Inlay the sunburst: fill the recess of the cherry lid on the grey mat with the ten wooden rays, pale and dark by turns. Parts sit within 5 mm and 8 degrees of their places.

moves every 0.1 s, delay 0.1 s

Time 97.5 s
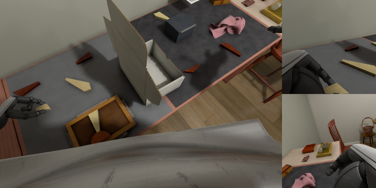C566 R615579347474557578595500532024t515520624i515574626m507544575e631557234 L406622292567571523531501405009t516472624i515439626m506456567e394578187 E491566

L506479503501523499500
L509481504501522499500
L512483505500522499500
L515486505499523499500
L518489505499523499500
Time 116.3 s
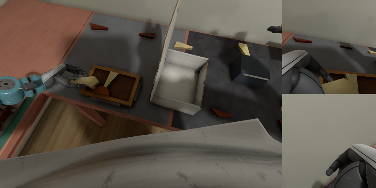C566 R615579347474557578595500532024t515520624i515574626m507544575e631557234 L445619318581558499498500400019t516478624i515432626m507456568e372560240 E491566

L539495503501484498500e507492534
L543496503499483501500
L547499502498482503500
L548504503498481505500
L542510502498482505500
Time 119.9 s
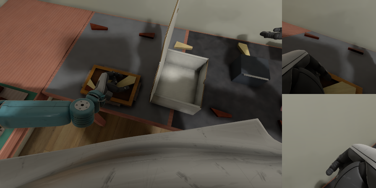C566 R619591354474555579595500531026t515518624i515575626m507544575e631559238 L481624322571560537545501411031t515485625i514422626m507456568e392574267 E491566

R501518522486507495500e505472550 L472475499500505499500t500497500e471470487
R509515515485507495500e500485537 L465479498500505499500i501502499m500500503e468468479
R514516510485506496500 L459481498500505499500e468468471
R515516509484505496500 L455483498501506498500e468468463
R514516509483505496500 L452485498501506498500
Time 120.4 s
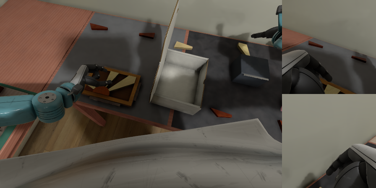C566 R624602363487574566598499521026t515518624i515575626m507544575e632553258 L464612321575559531538500408026t515482625i515426625m507456574e378559259 E491566

R513517509483505497500 L450487498500505499500
R511518508483505498500 L451487498500503499500
R509519507484506498500 L453488497
R506519505486505498500 L458491497
R503519503490503498500 L466493498
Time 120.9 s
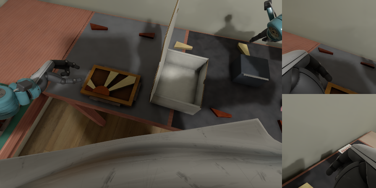C566 R630612366496591541599500511026t515518624i515575626m507544575e624564270 L439605319577557527532500405026t515482625i515426625m507456574e367546238 E491566

R502514501494502499500 L479496499
R501507501 L491498499
hold
L500500500
hold
R500501500
R500507503
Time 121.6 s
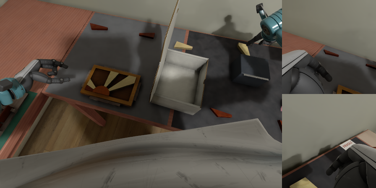C566 R631617366497594534600499509026t515518624i515575626m507544575e620568275 L431604318578557527532500405026t515482625i515426625m507456574e366543231 E491566

R500514506
R499519509
R500522509
R500522507
R500519505
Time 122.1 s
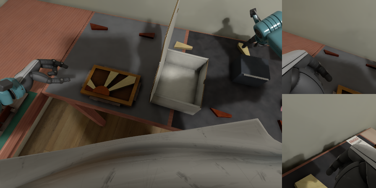C566 R631624369497594534600500509026t515518624i515575626m507544575e616572278 L431604318578557527532500405026t515482625i515426625m507456574e366543231 E491566

R500514503
R500510501
R500505500
R499502500
Rt500503500i500496500
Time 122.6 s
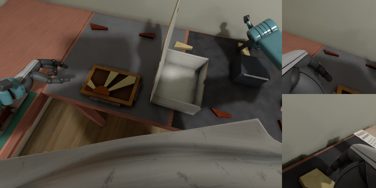C566 R631630371497594534600499509026t515518624i515575626m507544575e613575279 L431604319578557527532500405026t515482625i515426625m507456574e366543231 E491566

Rt500505500i500494500
Ri500494500
Rt500505500i500494500
Rt500505500i500494500
R501501500t500501500i500498500
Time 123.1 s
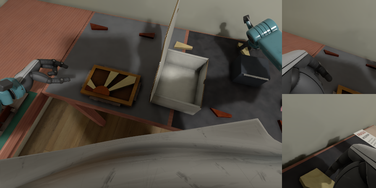C566 R630630371497594534600500509020t515522625i515569626m507544575e613575279 L431604319578557527532500405026t515482625i515426625m507456574e366543231 E491566

Rt500505499i501495498m500500498
Rt500506499i501494498m500500497
Rt500508499i500494499m500500497
Rm500500497
Rm500500497
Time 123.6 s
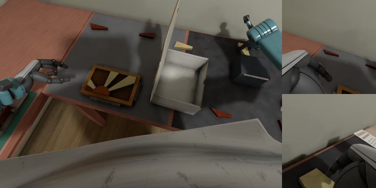C566 R631630371497594534600500509018t515522625i515567625m507544572e613575279 L431604319578557527532500405026t515482625i515426625m507456574e366543231 E491566

Rm500500497
hold
R500498500m500500497
R500495500
R500490500t500506499
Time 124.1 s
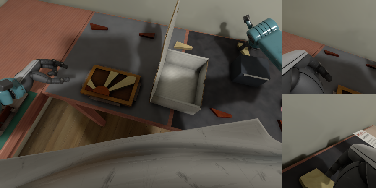C566 R630630371497594534600500509018t515523625i515567626m507544567e613575279 L431604319578557527532500405026t515482625i515426625m507456574e366543231 E491566

R500484500t500505499i501495499e506491500
R501471500m500500501e509487500
R501459500e511484500
R500450500e512482501
R500445500e511480503
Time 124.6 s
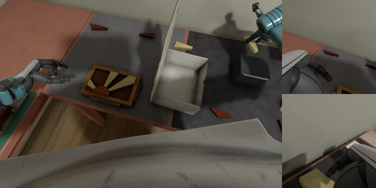C566 R631616371498594534600499509018t515522625i515567626m507544567e616570279 L431604319578557527532500405026t515482625i515426625m507456574e366543231 E491566

R500442500e508480505
R500444500e506481506
R500453500
R500466500
R500481501
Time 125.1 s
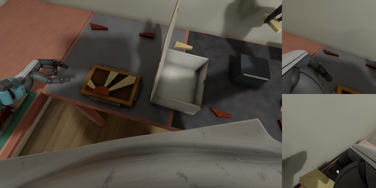C566 R631589371497594534600499509018t515522625i515567626m507544567e620560281 L431604319578557527532500405026t515482625i515426625m507456574e366543231 E491566

hold
R500500500
hold
hold
B499503500
B495511500
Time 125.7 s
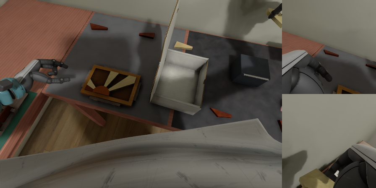C566 R631586371497594534600499509018t515522625i515567626m507544567e620559282 L431604318578557527532500405026t515482625i515426625m507456574e366543230 E491566

B488522500
R498498498500500499500 B482533500
L498500498500500500500 B478542500
B474549500
B472554500
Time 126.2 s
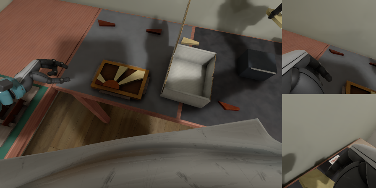C566 R631586371498594534600499509018t515522625i515567626m507544567e620559282 L431604318577557527532500405026t515482625i515426625m507456574e366543231 E491566

B471555499
R499499500 B471554499
B473551500
B476546500
B480538500
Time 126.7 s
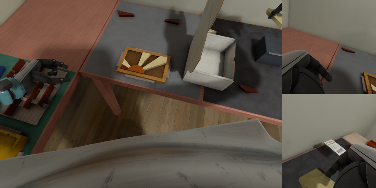C566 R631586371498594534600499509018t515522625i515567626m507544567e620559282 L431604319577557527532500405026t515482625i515426625m507456574e366543231 E491566

L501500501 B485528500
B491517500
hold
hold
hold
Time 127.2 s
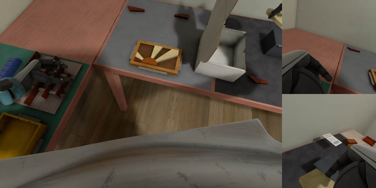C566 R631585371498594534600499509018t515522625i515567626m507544567e621559282 L431604319578557527532500405026t515482625i515426625m507456574e367543231 E491566

hold
hold
hold
hold
R493489501
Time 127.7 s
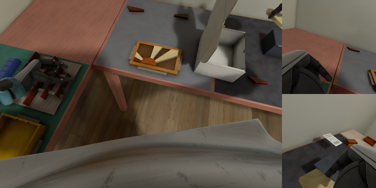C566 R631586371498594534600499509018t515522625i515567626m507544567e620559282 L431604319577557527532500405026t515482625i515426625m507456574e366543231 E491566

R484477502
R475465503
R469459503
R466455503499499500500
R465456504e484483526
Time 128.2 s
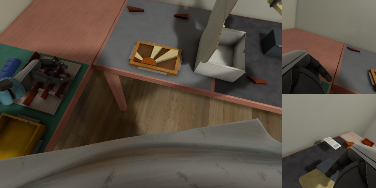C566 R621573372498594534600499509018t515522625i515567626m507544567e617557288 L431604319577557527532500405026t515482625i515426625m507456574e366543231 E491566

R465460504e493467520
R468465503500499500500e501453512
R470467502499499500500e501444509
R466466502499499501500e495443509
R461465503499499501500e487446511
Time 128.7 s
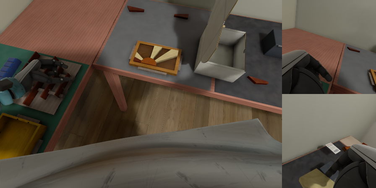C566 R602551373498594533599498511018t515522625i515567626m507544567e612532299 L431604319577557527532500405026t515482625i515426625m507456574e366543231 E491566

R456465503t501506499i501494499e480449512
R453470502i501495499e474454511
R449477501499499500500e470460511
R447490501t500505499e468471512
R447505500e469478511
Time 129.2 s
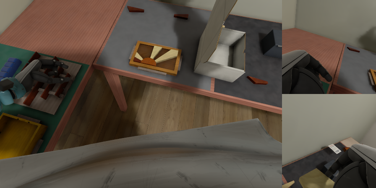C566 R580537374497595532599499512018t515523625i515567626m507544567e602513304 L431604319578557527532500405026t515482625i515426625m507456574e366543231 E491566

R449520499500499500500e472484509
R453530497e472488509
R456537497500499501500e473491508
R459539497500499501500e472495509
R461541497e473505511
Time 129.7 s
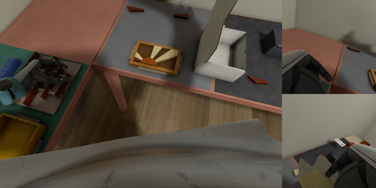C566 R555547374497595532599499513018t515522625i515567626m507544567e586505309 L431604319577557527532500405026t515482625i515426625m507456574e366543231 E491566

R462542496500498500500e473515514
R463543496e475519513
R464544496501499501500e473520512
R465545496501499501500
R467546496
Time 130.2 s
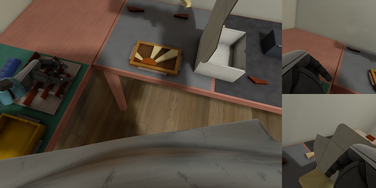C566 R535570372496595532599499515018t515522625i515567626m507544567e571511315 L431604319577557527532500405026t515482625i515426625m507456574e366543231 E491566

R468546496501499501500
R469547496
R470548495501499500500
R471549496501499500500
R472549496
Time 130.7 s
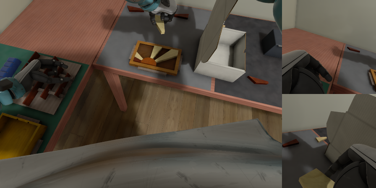C566 R518594369495594533599499516018t515522625i515567626m507544567e556527319 L431604319577557527532500405026t515482625i515426625m507456574e366543231 E491566

R475550496501499501500
R479547497
R485540498501499500500e481533491
R491529498t501506499i500494498
R497515499500499500500t501505499
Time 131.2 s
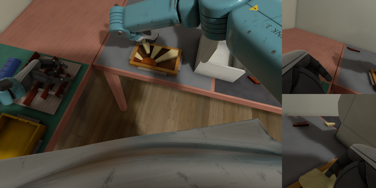C566 R506619368495594534598499517018t515522625i515567626m507544567e541545316 L431604319577557527532500405026t515482625i515426625m507456574e366543231 E491566

Ri500495499
hold
hold
hold
hold
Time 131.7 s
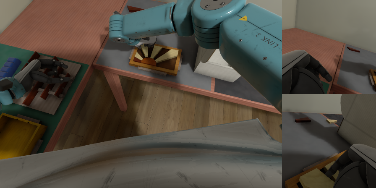C566 R505623368494594534598499518018t516522624i515567626m507544567e540549315 L431604319577557527532500405026t515482625i515426625m507456574e366543231 E491566

R500502501496499499500
R500505502492498498500e494511496
R500507502491499497500e492514494
R500507502493500498500e490512494
R499505503496500499500e491507495
